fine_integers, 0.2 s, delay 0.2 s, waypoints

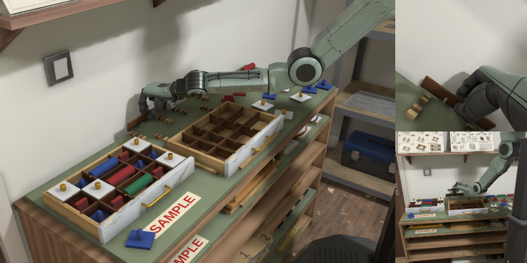R 868 0 82, 38 -15 -91, 85 -33 41, 1, tips 19 46 148, 30 65 150, 8 65 149, -13 49 75. Base. Camera 392 1222 777, 20 -84 -51, -97 -23 -1
86775,10,8200,22941,15653,3301,62,1930,4550,14808,3005,6519,14979,819,6525,14913,-1333,4872,7466,0,0,0

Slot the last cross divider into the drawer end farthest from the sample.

83667,-803,12272,21866,17768,3528,34,2151,6680,13964,2805,5480,14584,735,5615,14464,-1333,4987,7014,15,0,9
